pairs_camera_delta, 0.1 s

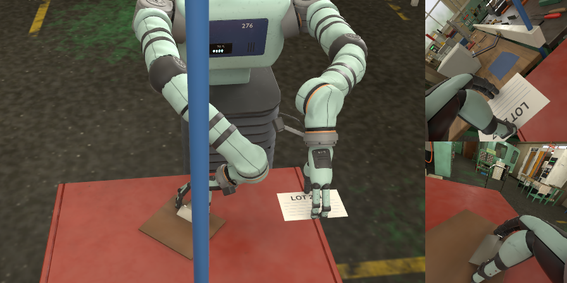R -51 172 1210, -31 90 30, -82 -41 39, 71, tips 13 -4 105, 18 78 106, 4 80 106. L 199 120 982, -4 79 61, -11 -61 78, 58, tips 13 -5 105, 18 -74 105, 3 -75 105. Camera 909, 0 -78 -63

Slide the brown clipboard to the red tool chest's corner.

R: position x=-1 y=+2 z=+1 rotation rx=+0.0 ry=+0.1 rz=+0.0 grip=-18 thumb thumb_x=+0 thumb_y=+10 thumb_z=+2 index index_x=+0 index_y=-6 index_z=+0 middle middle_x=+0 middle_y=-3 middle_z=+0 | L: position x=+0 y=+0 z=+0 rotation rx=+0.0 ry=+0.0 rz=-0.1 grip=-15 thumb thumb_x=+1 thumb_y=-15 thumb_z=+0 index index_x=+0 index_y=+9 index_z=+0 middle middle_x=+0 middle_y=+5 middle_z=+0
